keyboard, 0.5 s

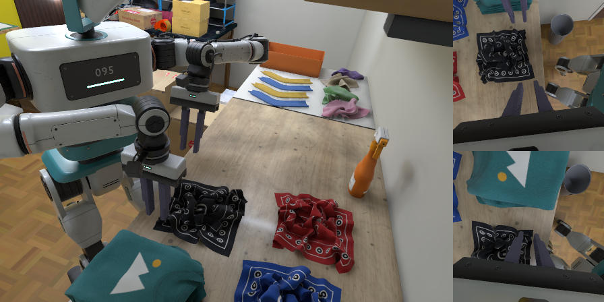R -119 534 482, 0 100 0, -94 0 33, 28. L -65 493 697, -7 96 -28, -97 0 26, 28. Base. Camera 1466, 5 58 81, 100 -9 0

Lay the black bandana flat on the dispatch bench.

R> a1 f41 L> a13 f71 s30 i5 e4 l1
